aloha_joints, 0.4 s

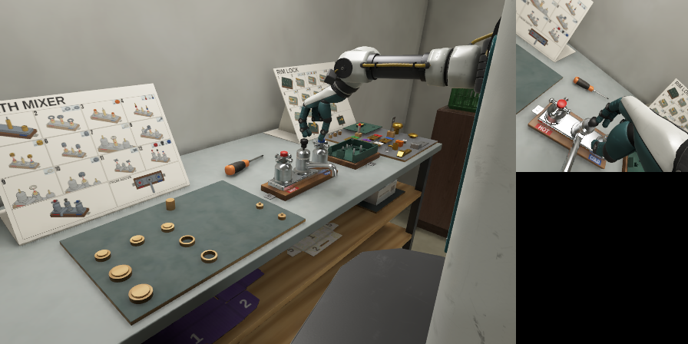R joints -2 82 82 81 -47 5, 439 -652 151, 2 2 -100, 98 -21 1, 30, tips 15 24 125, 24 70 126, 6 69 125, -10 40 63, -22 40 58. Torso joints 352. Base. Camera 79 220 434, 48 -78 -39, -85 -53 2
[-0.030, 1.431, 1.423, 1.409, -0.828, 0.081, 0.32, 0.015, 0.024, 0.125, 0.024, 0.070, 0.126, 0.006, 0.069, 0.125, -0.010, 0.040, 0.063, -0.022, 0.040, 0.058, 0.352, 0.000, 0.000, 0.000]

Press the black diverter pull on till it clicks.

[0.018, 1.349, 1.399, 1.346, -0.858, 0.052, 0.32, 0.015, 0.024, 0.125, 0.024, 0.070, 0.126, 0.006, 0.069, 0.125, -0.010, 0.040, 0.066, -0.021, 0.040, 0.059, 0.352, 0.000, 0.000, 0.000]
